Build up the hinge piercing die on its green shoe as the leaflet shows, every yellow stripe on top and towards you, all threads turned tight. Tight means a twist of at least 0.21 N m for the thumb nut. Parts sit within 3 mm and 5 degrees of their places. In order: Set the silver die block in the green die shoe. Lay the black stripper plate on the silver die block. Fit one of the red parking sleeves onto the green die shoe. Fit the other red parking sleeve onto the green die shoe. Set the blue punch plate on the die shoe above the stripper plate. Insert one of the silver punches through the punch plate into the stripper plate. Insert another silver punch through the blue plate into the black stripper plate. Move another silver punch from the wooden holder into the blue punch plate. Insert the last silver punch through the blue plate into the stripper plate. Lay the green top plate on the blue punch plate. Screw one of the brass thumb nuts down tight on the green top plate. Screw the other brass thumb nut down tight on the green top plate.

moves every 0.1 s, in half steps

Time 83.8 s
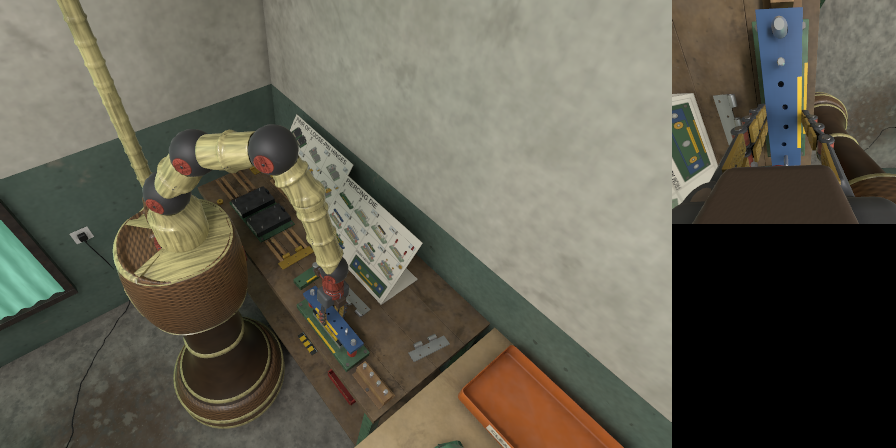C549 R505804419499600501421499439053e468637430

R496496500500500500508
hold
hold
hold
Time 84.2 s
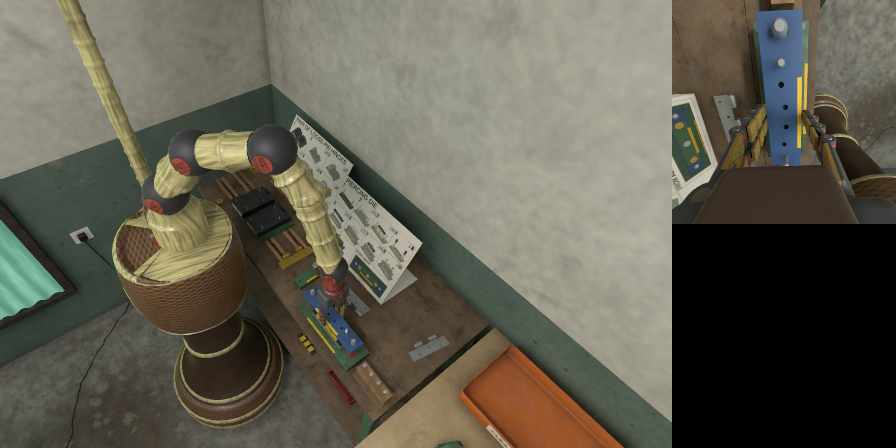C549 R505804418499600501421499439060e468637430

hold
hold
hold
hold
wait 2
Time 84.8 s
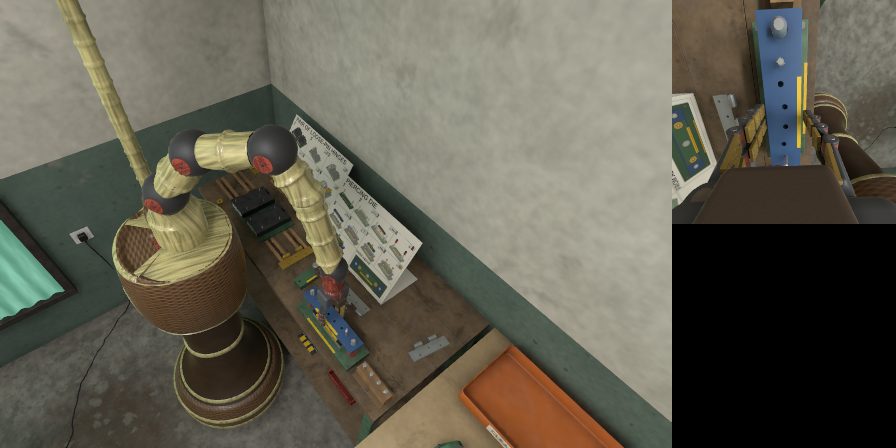C549 R505804418498600501421499439061e468637430

R498490500
R502480498500500498468
R512462484
R525450463
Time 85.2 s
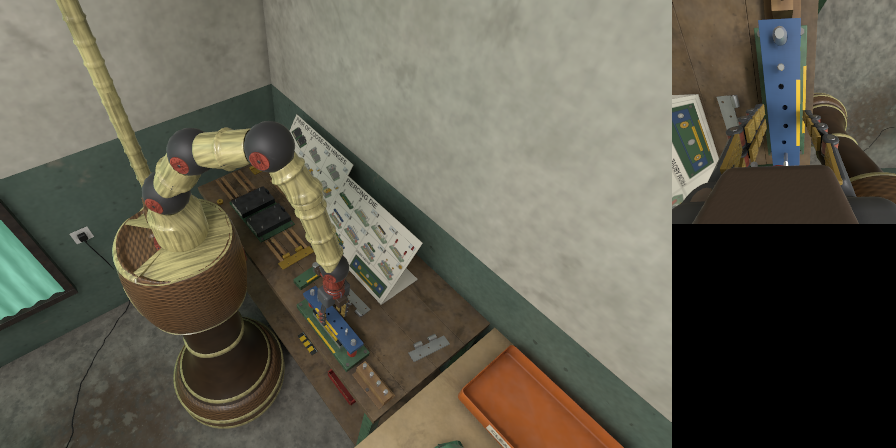C549 R506800416499600500421500439060e467635430

R550452431
R567468406
R581484392
R583496390498500500500
